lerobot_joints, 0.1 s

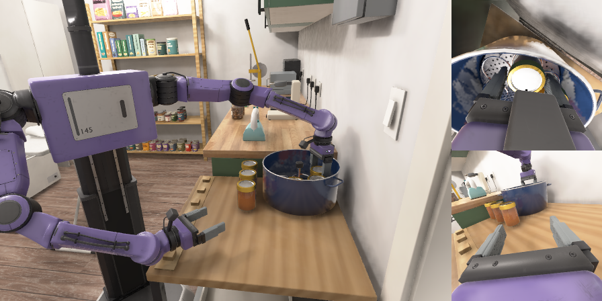R joints 37 12 102 67 -8 -41 66, 435 182 89, 3 100 0, 100 -3 0, 92. L joints 83 65 68 39 -45 -83 59, 478 676 105, 0 0 -100, 90 -44 0, 79. Torso joints 813. Base. Camera 1022 -178 586, -75 55 -36, 60 80 -5
{"right_j1.pos": 37.3, "right_j2.pos": 12.0, "right_j3.pos": 102.0, "right_j4.pos": 67.3, "right_j5.pos": -8.2, "right_j6.pos": -41.0, "right_j7.pos": 66.0, "right_grip.pos": 98, "left_j1.pos": 82.8, "left_j2.pos": 65.2, "left_j3.pos": 67.9, "left_j4.pos": 39.4, "left_j5.pos": -45.0, "left_j6.pos": -83.1, "left_j7.pos": 58.9, "left_grip.pos": 84, "t1.pos": 812.7, "forward.pos": 0.0, "left.pos": 0.0, "turn_left.pos": 0.0}

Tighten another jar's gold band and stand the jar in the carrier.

{"right_j1.pos": 37.3, "right_j2.pos": 12.1, "right_j3.pos": 102.1, "right_j4.pos": 67.5, "right_j5.pos": -8.2, "right_j6.pos": -41.0, "right_j7.pos": 65.9, "right_grip.pos": 98, "left_j1.pos": 89.1, "left_j2.pos": 68.7, "left_j3.pos": 67.2, "left_j4.pos": 44.9, "left_j5.pos": -47.4, "left_j6.pos": -87.4, "left_j7.pos": 63.5, "left_grip.pos": 84, "t1.pos": 813.1, "forward.pos": 0.0, "left.pos": 0.0, "turn_left.pos": 0.0}
